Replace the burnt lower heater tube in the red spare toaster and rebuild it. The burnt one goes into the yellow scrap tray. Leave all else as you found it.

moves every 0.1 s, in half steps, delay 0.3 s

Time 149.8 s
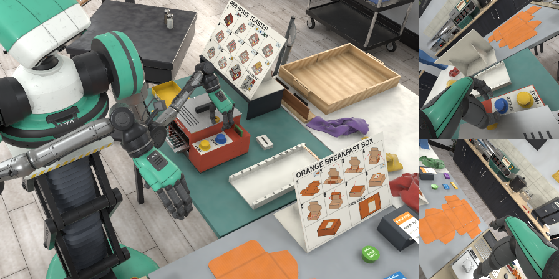C543 R489697419500600499582500443096t515488623i521606624m504606625r487607622l472604602e391673406 L529780579500600500427500568035t519479625i524429625m506429625r490460566l479461560e465756536

L496502533t491509501
L483504527t493514502
L476504518t497517503
L471502505t501518503
L474500493t505514502
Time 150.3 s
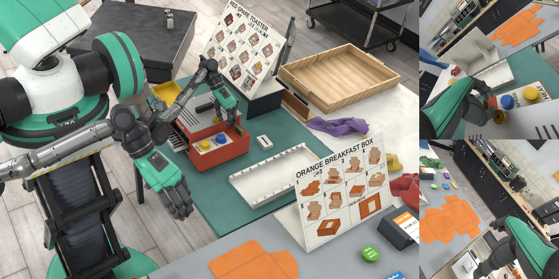C543 R490697419500600499582500442096t515488623i521606624m504606625r487607622l472604602e391673406 L532779584500600500427500568021t513464621i524429625m506429625r490460566l479461560e468755541

L480500480t507507501
L490500475t505500501
L498500473t503494500
L508498477t502492500
L515500481t501491499
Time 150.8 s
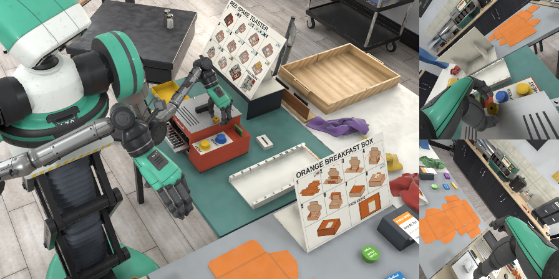C543 R490697419500600499582500443096t515488623i521606624m504606625r487607622l472604602e391673406 L526780585500600500427500568042t512485624i524429625m506429625r490460566l479461560e465756541

L519500489t499491499
L523500498t498491499
L525498509t496492499
L520500520t494494499
L515500529t492498499
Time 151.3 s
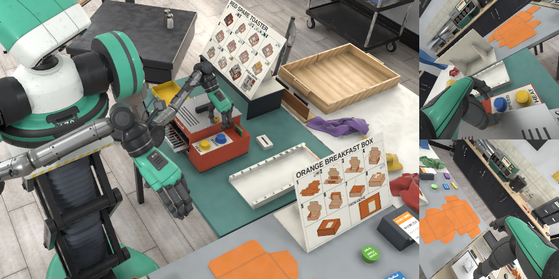C543 R489696419500600499582500443096t515488623i521606624m504606625r487607622l472604602e391673406 L527780580500600500427500568038t518481625i524429625m506429625r490460566l479461560e464757537

L505502534t491503500
L495502535t491509501
L484502528t493513502e502498511
L476504518t497517503
L473504504t502519503
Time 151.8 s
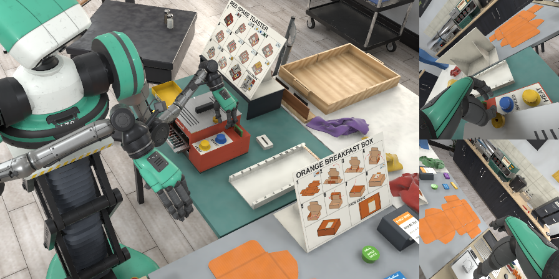C543 R490697419500600500582500442096t515488623i521606624m504606625r487607622l472604602e391673406 L532779583500600500427500568021t517465622i524429625m506429625r490460566l479461560e467756541

L472502492t505516503
L479498482t508509502
L487498475t506503501
L498500473t504496500
L506500475t501492499
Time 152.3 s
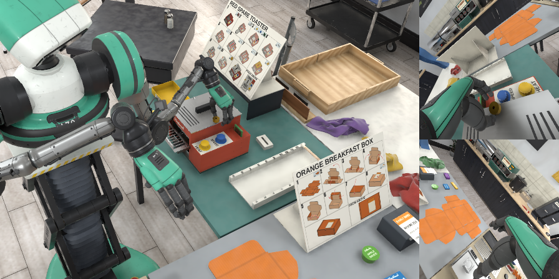C543 R490697420500600499582500443096t515488623i521606624m504606625r487607622l472604602e391673406 L527780586500600500427500568039t510483624i524429625m506429625r490460566l479461560e466756541

L514500483t500492499
L519500489t499492499
L524500499t498492499
L525498509t496492499
L520498520t494493499
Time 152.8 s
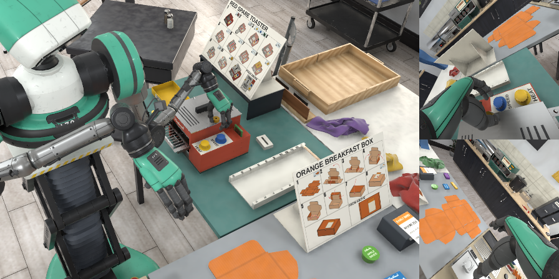C543 R490697419500600499582500443096t515488623i521606624m504606625r487607622l472604602e391673406 L527780580500600500427500568039t517483625i524429625m506429625r490460566l479461560e464757537

L515500529t491497500
L505502534t490503500
L495502535t490508501
L484504528t492514502
L475504520t496518503
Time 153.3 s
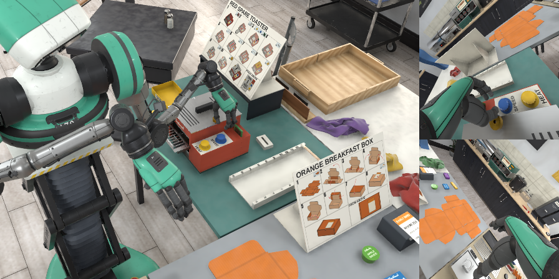C543 R490697419500600500582500442096t515488623i521606624m504606625r487607622l472604602e391673406 L531779581500600500427500568024t520467623i524429625m506429625r490460566l479461560e467756539

L464504512t501519503e488504497
L457502508t505515502
L468498501t506506501
L487498501t505497500
Lt503494500
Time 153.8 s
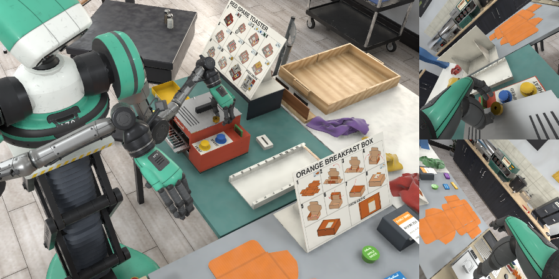C543 R490697420500600499582500443096t515488623i521606624m504606625r487607622l472604602e391673406 L528780587500600500427500568035t507478624i524429625m506429625r490460566l479461560e466756543

Lt502494500
hold
L503498492
L507498474
L512498463
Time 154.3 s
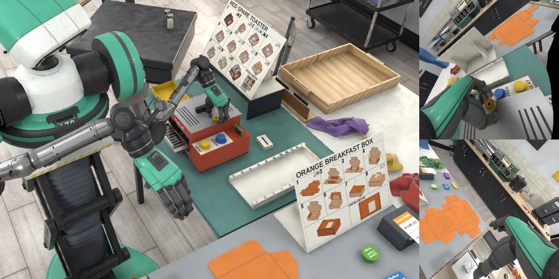C543 R490697419500600499582500443096t515488623i521606624m504606625r487607622l472604602e391673406 L524780587500600500427500568036t514479624i524429625m506429625r490460566l479461560e465756542

L513500465
L514500474
L519500481t500493499
L524500492t499492499
L527500503t497491499
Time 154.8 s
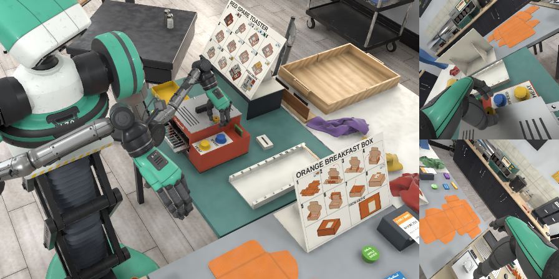C543 R489697419500600499582500443096t515488623i521606624m504606625r487607622l472604602e391673406 L526780582500600500427500568039t515483625i524429625m506429625r490460566l479461560e464757538

L524500515
L517500525t492496499
L510500533t490501499
L499502535t489506500
L490502531t491512502e506496516
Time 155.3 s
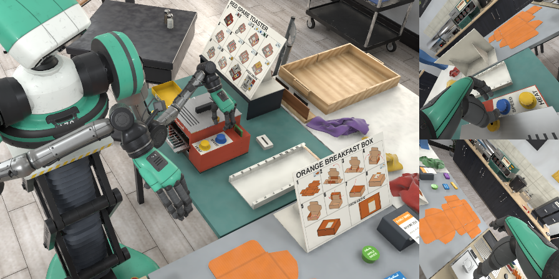C543 R489697419500600499582500442096t515488623i521606624m504606625r487607622l472604602e391673406 L530780580500600500427500568029t521473624i524429625m506429625r490460566l479461560e466756538

L480502523t494516503
L474502512t499519504
L472502499t503516503
L478500486t507510501
L486498477t506500500
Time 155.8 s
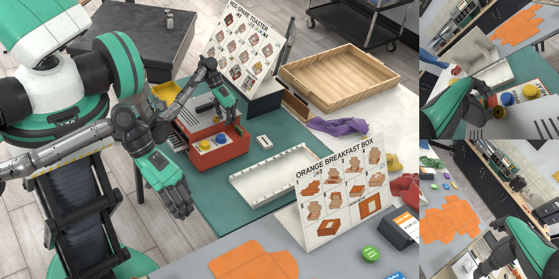C543 R490697419500600499582500443096t515488623i521606624m504606625r487607622l472604602e391673406 L531779586500600500427500568025t508469622i524429625m506429625r490460566l479461560e468755542

L495500475t505496500
L502500475t503493500
L511500479t502491499
L518500483t500491499
L523500491t499491499
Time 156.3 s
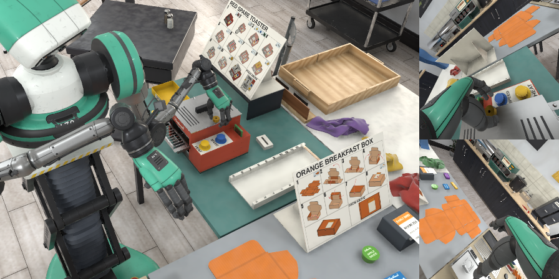C543 R490697419500600499582500443096t515488623i521606624m504606625r487607622l472604602e391673406 L526780583500600500427500568042t514485625i524429625m506429625r490460566l479461560e464756539

L525498502t497491499
L524498515t495493499
L519500526t493497499
L508500531t491502500
L497502534t491507501
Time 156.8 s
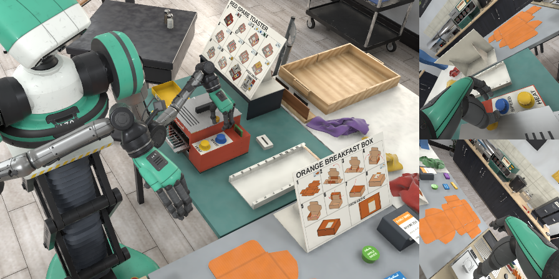C543 R489697419500600499582500443096t515488623i521606624m504606625r487607622l472604602e391673406 L529780580500600500427500568032t520476624i524429625m506429625r490460566l479461560e466756537

L488502530t492512502
L479504525t496516503
L469504516t500519503e493502500
L459502509t504517503
L462500504t507510502
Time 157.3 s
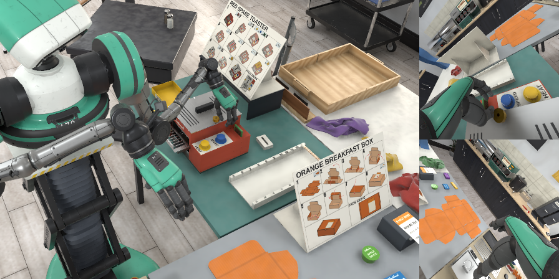C543 R490697419500600499582500442096t515488623i521606624m504606625r487607622l472604602e391673406 L531779585500600500427500568021t511464621i524429625m506429625r490460566l479461560e468755542

Lt505499500
Lt503494499
hold
Lt501496500
L499498497
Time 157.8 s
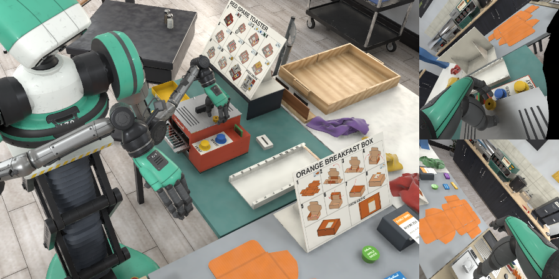C543 R489697419500600499582500443096t515488623i521606624m504606625r487607622l472604602e391673406 L524779588501600500427500568041t513484625i524429625m506429625r490460566l479461560e465756542

L502498482
L504498467
L509500460
L513498465t500499500
L520500477
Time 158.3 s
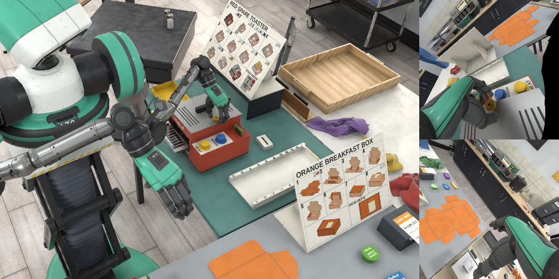C543 R490697419500600499582500443096t515488623i521606624m504606625r487607622l472604602e391673406 L524779587500600500427500568034t515478624i524429625m506429625r490460566l479461560e465756541

L525500487
L526500500t498498499
L526498512
L521500523t495499499
L515500533t493501500
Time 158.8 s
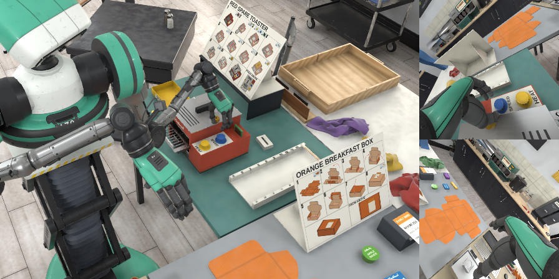C543 R490697419500600499582500443096t515488623i521606624m504606625r487607622l472604602e391673406 L528779579500600500427500568035t517478625i524429625m506429625r490460566l479461560e465757536

L502502537t491505501
L492502538t491510502
L481504530t493514502
L470504521t498516503e493502503
L459502509t502513502
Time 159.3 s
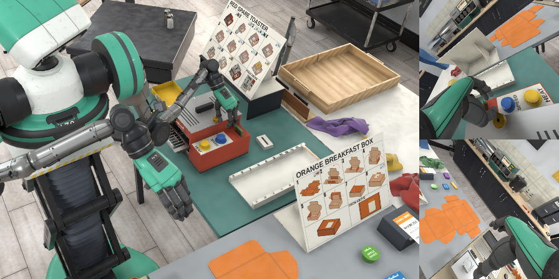C543 R490697419500600500582500442096t515488623i521606624m504606625r487607622l472604602e391673406 L533779583500600500427500568024t516467622i524429625m506429625r490460566l479461560e468755541

L460498500t504502500
L472498499t505496500
hold
hold
Lt501498500
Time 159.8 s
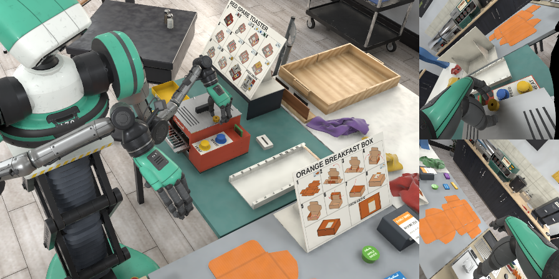C543 R490697419500600499582500443096t515488623i521606624m504606625r487607622l472604602e391673406 L525779588501600500427500568040t511483625i524429625m506429625r490460566l479461560e466756542

hold
Lt500494500i500504500m500505500
L500496500
Lt500494500i500504500m500505500
Lt500494500i500504500m500505500
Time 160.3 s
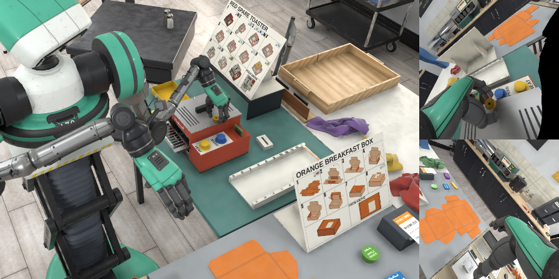C543 R490697419500600499582500443096t515488623i521606624m504606625r487607622l472604602e391673406 L524779588500600500427500568034t515478625i524429625m506429625r490460566l479461560e465756542

Lt500495500i500504501m500501500
Lt500500499i500504500
Li500505500m500500499
Lt500494499i500502499m500503499
Lt501488498i499504499m500506499r500500498l500500498
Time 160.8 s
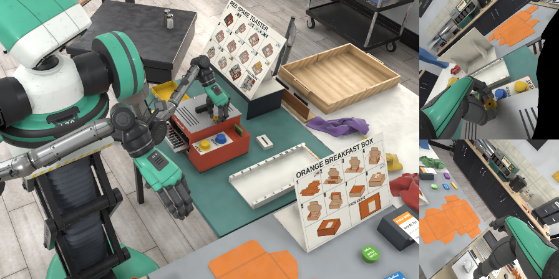C543 R490697419500600499582500443096t515488623i521606624m504606625r487607622l472604602e391673406 L524779588500600500427500568022t515471625i524435625m506434626r490460566l479461560e465756542

Lt501483496i499506498m500508498r500500497
Lt501483495i499507498m500508497l501500497
Li499508498r500500497
Lr500500497l501499497
L500500500500492500500
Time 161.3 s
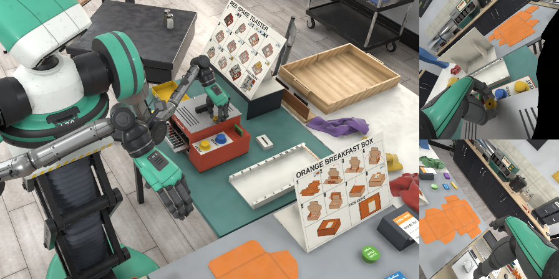C543 R490697419500600499582500443096t515488623i521606624m504606625r487607622l472604602e391673406 L524779588500600500427500568019t516469625i524436626m506434626r490460564l479461558e465756542

L500500500500456500500r500500497l500500498
L501500498499414502500l500500498e502502411
L501500498500388500500r499500497l500500498
L503500499500384500500e526476362
L503498502502386501500r500499498l500499498e565446349
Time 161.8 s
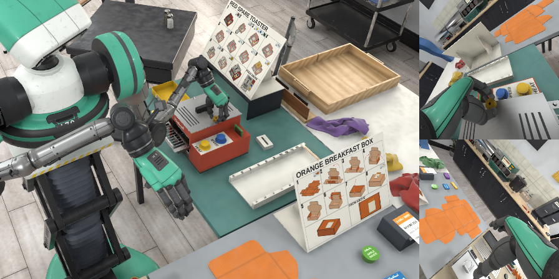C543 R490697419500600499582500442096t515488623i521606624m504606625r487607622l472604602e391673406 L524779588500600500415500553019t515469625i524437626m507434626r491460560l479460554e465756539

L503498502502392501500e593416351
L501496503502426501500e573426397
L499492502502466501500r499499499l500499499
hold
hold
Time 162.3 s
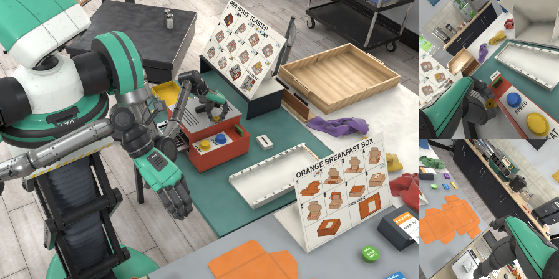C543 R490697419500600499582500442096t515488623i521606624m504606625r487607622l472604602e391673406 L524779587501600499408501461019t516469625i524437626m507434626r491459557l479459551e476747505

Lr500498500
hold
L502498501
L501494503
L499484502
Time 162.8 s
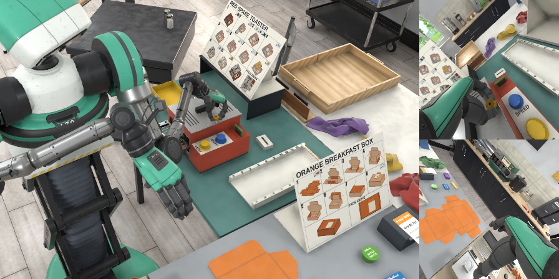C543 R490697419500600499582500442096t515488623i521606624m504606625r487607622l472604602e391673406 L524778587501600500411500454019t516469625i524437626m507434626r490458556l478458551e480742499

L498474503
L499472502
L496476502
L492482505500502500500
L485486512500506500500
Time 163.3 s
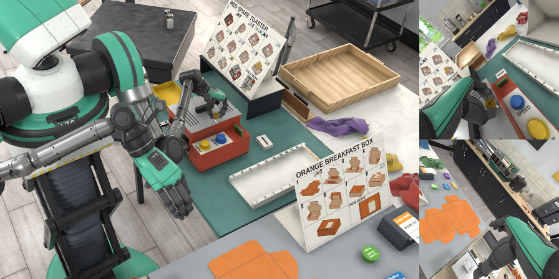C543 R490697419500600499582500443096t515488623i521606624m504606625r487607622l472604602e391673406 L524775588500600500411500454019t515469625i524437626m507434626r490457556l478458551e481742500

L469490526500512500500
L451492543500516500500
L432494558499522502500e505530581
L421496568499526502500
L416500572500528500500
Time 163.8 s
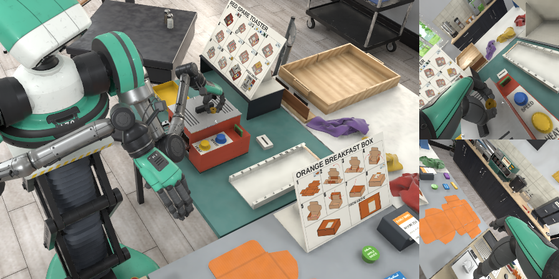C543 R490697419500600499582500443096t515488623i521606624m504606625r487607622l472604602e391673406 L520771591500600500409500459019t515469625i524437626m507434626r490457556l478458551e482744504

L416508572500528500500
L417518570500528500500e450530601
L418526569500526500500e434526596
L420532565500524500500e415522585
L429540559500522500500e421512571
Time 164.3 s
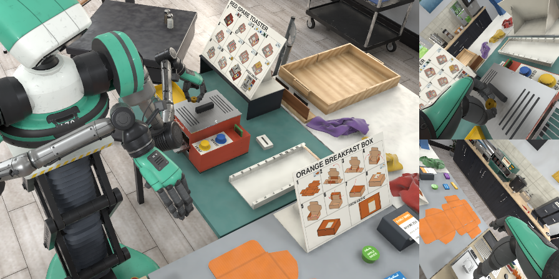C543 R490697419500600499582500443096t515488623i521606624m504606625r487607622l472604602e391673406 L500771608500600500402500481019t515469625i524437626m507434626r490457556l478458551e480752527

L441556548499518502500
L455574537500514500500t502485496m499509497
L462590530500512500500e448502519
L467598526500510500500e446502518
L467602526502510501500e451498521
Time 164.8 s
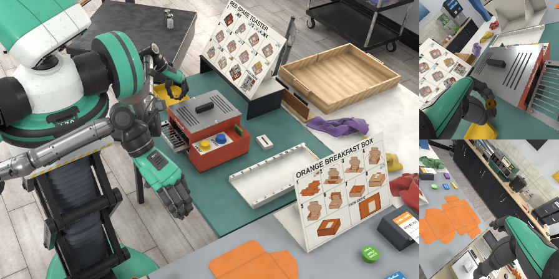C543 R489696419500600499582500443096t515488623i521606624m504606625r487607622l472604602e391673406 L483782623500600499400500501019t515469625i524437626m507434626r490457556l478458551e462756547

L469600526503510499500e448494526
L471596524503510499500e436488533
L474588519502508501500e448488533
L482570513e472490525
L494550506e485494516
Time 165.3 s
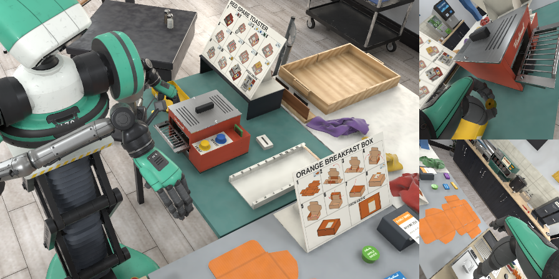C543 R490697419500600499582500443096t515488623i521606624m504606625r487607622l472604602e391673406 L475807630500600499401500510019t516469625i524437626m506435626r490457556l478458551e450755553

L499534502e487496509
L499526497e490498505
hold
hold
hold
